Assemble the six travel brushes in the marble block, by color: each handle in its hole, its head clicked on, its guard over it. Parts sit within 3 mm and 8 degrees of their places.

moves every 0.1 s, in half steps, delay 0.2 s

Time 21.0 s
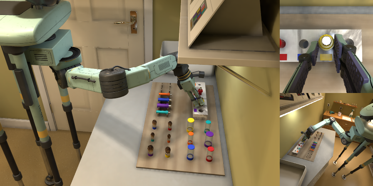C535 R566702515549587493485500401028e474636455

R498500500500500500505
hold
hold
hold
R492496500
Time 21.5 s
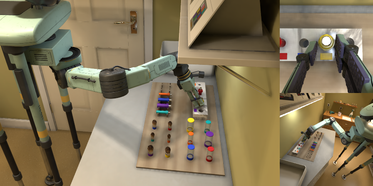C535 R566702516548587493486500401033e474636455

R482490503
R464478506500500502500e485500487
R449470511498500504497e485506485
R443472525493502516500
R442480542488506531500e539484542
R446492561483510549500e577500577
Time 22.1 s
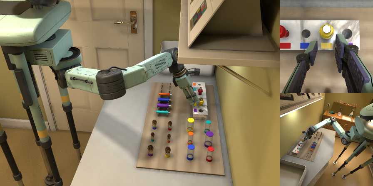C535 R559698517547588493486499401031e472635453

R446504573478514563500e599504612
R447508583474514570500e599496638
R447506583472514568500e585498647
R451512579477512557500
R460522567484508541500e546522599
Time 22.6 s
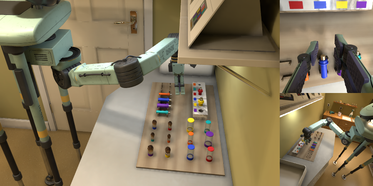C535 R546696530510597478482480404030e489634474

R469524550490504527500e526516567
R480520533495502512500e513502541
R491514515498502504500e503496518
hold
hold
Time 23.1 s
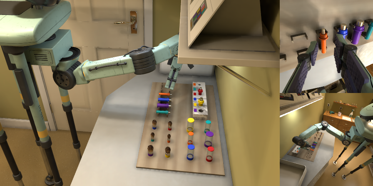C535 R534701548469588463487458410030e500637498

hold
R496510496
R492522493
R489534487
R489536487
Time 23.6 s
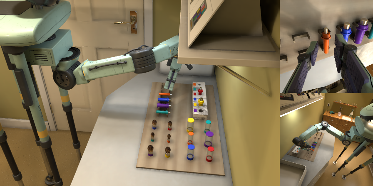C535 R534702548469588463487458410030e500637498

R491526491
R496512494500498498482
hold
R500500500500500500500
hold
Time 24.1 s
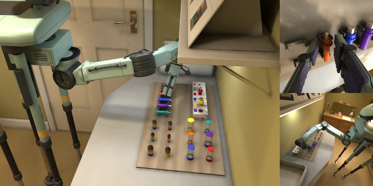C535 R531709546470588463487457410026e500639495

hold
hold
R500500502502500500500
R500492502502500498500
R502482502502498494500
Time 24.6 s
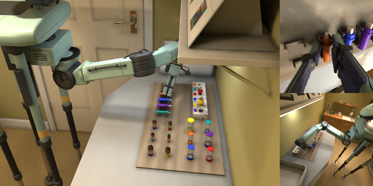C535 R531709545469587462487457411020e500639495

R510462499499498478500
R522448501500498462500
R537448508498496442500
R551458517498496430500e477462483
R560476528498496426500e497504488
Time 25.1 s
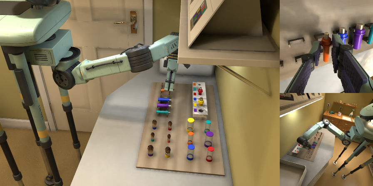C535 R534702546483591463482460410020e497632492

R568490538499494424500e508514504
R573496546499494422500e517524517
R573496546497494422500e520526529
R573498540498496426500e518518537
R574498536498494430500e519516545
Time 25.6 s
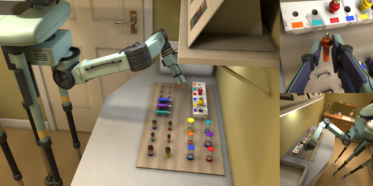C535 R552696555550578462463480410020e496630492

R572500524499494444500e516518537
R567504510500496460500
R552504499501498476500
R538504496499498486500
R518504497
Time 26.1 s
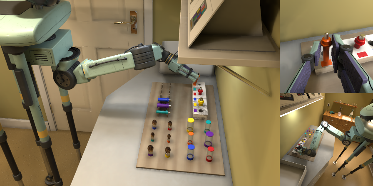C535 R569695561582545463460498408020e500635501

R506502498
hold
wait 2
R502504500
R502508498498500500500
R502512498
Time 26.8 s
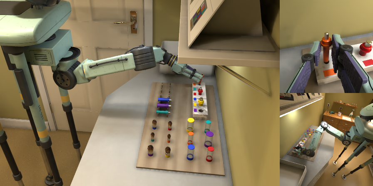C535 R574696560585539464461500408020e501636502

R500512500
R496510502502498508500
R492510502507494518500
R492508500510488527500
R492506500512486535500
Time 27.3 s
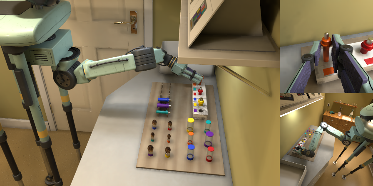C535 R574698560584541464461499408020e501638502

R496506500512486537500
R498506500512484539500
R500508498512484539500
R500506498510484539500
R500506498508486538500
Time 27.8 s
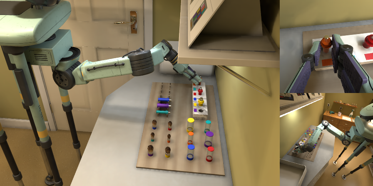C535 R572700561571567479473498404020e498636491

R500506498506486536500
R502504498505490524500
R500502500503496510500
hold
hold
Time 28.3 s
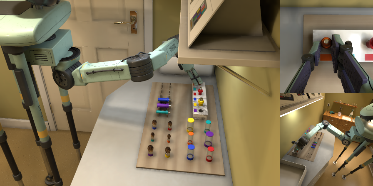C535 R573702560549587492486499401020e498639487

R500500500500500500510
R500500500500500500505
hold
hold
hold
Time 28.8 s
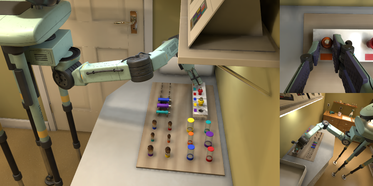C535 R572702560548587492486499401025e498639487

R494496500
R482490501
R464478504500500502500
R448470503498502504510
R435470492493504516500
R430480476488506531500
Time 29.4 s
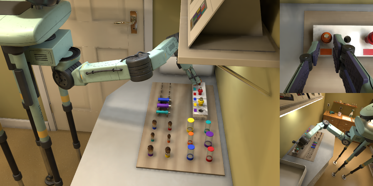C535 R569699561548587492486499401025e497638486

R429494456483510549500e503498510
R426502440478514563500e511508519
R426508434474516570500e516514525
R426508434474516570500
R432514442480512559500e509512515
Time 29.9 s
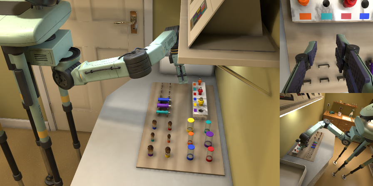C535 R551695552517596479482482403035e496634486

R439522448485508545500e500500502
R453526459490506529500e496488498
R472522474493504514500e496490498
R487512487496502506500e498496498
hold
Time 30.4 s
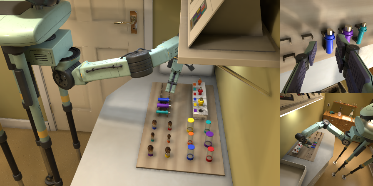C535 R535699539473590465486460409035e497635489

hold
hold
R498512496
R491524491
R487534487
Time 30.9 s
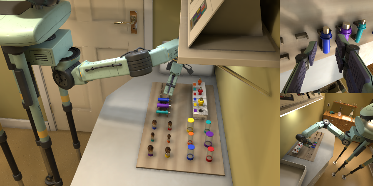C535 R532701536469588463487458410035e497634488

R487536487
R491526491
R496512494500500500483
R498504498
hold
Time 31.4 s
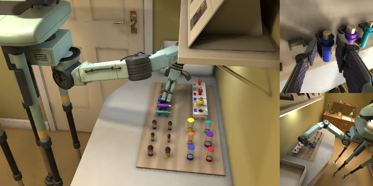C535 R530709533469588463487458410035e496637485

hold
hold
hold
R502500502
R502494502502500498500
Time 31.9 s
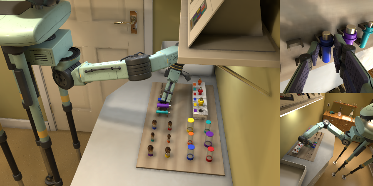C535 R529709533469588463487457410026e496637484

R504482502502498494490
R510462499499498478500
R522448497498498460500
R534448494499496444500e460446468
R546460491498496432500e465476456
R556476491499496426500e475508449
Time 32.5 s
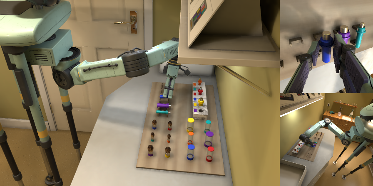C535 R532702533484591462481460410026e492630482

R564488490499494422500e485530451
R563494488497494422500e490532463
R565496488497496422500e493520476
R564498490498496426500
R566498490498494430500
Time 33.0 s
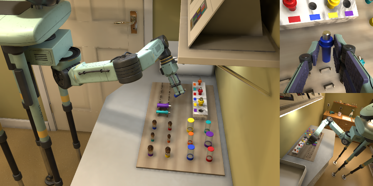C535 R547696530546580462464478410026e486631471

R566500490499494446500
R566504490500496460500
R556506491498498474500
R538506494499500486500
R518502495
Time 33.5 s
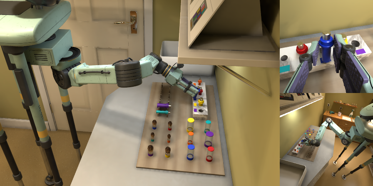C535 R564695528582545464460498408026e487636470

hold
hold
hold
hold
R502504500
R502508500
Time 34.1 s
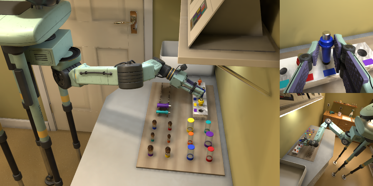C535 R569696527584539464460500408026e488638470

R502512500
R500512500
R496510502502498506500
R492508502507496516500
R492506502512496527500e483486483
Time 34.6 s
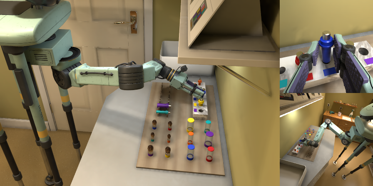C535 R569698527584539464460500408026e489639471

R492508502512494535500e481484481
R494508502514494537500e483490483
R498508500514494539500
R500506498514494537500
R500504500514492537500
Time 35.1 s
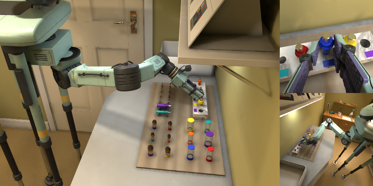C535 R568700527573562471464500407026e485637467

R500506500512494537500
R500504498512494535500
R500504498507496524500
hold
R498502500500500502500
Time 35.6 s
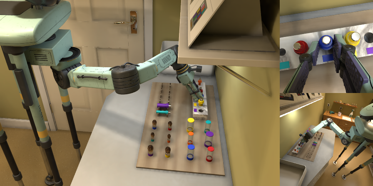C535 R568702527550585484470500405026e484638465

hold
R500502500500500500510
R500502500500500500505
hold
hold
